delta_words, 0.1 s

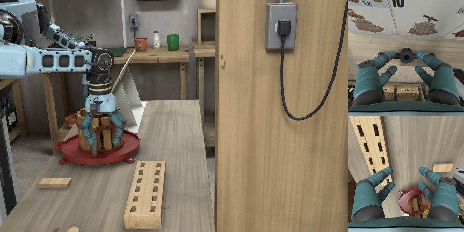R -206 426 1045, 0 100 0, -100 0 6, 53, tips 18 -35 131, 19 34 131, -19 35 131, -19 -34 131. L -396 541 1797, 0 100 0, 3 0 -100, 42, tips 19 29 131, 19 -29 131, -19 -29 131, -19 29 131. Base. Camera 596, -1 33 94, 100 3 0

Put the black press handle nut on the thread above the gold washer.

R right 0t500500500i500500500m500501500r500500500 L down 27 near 1 tipaway 0t500500500i500500500m500500500r500500500 B500500500
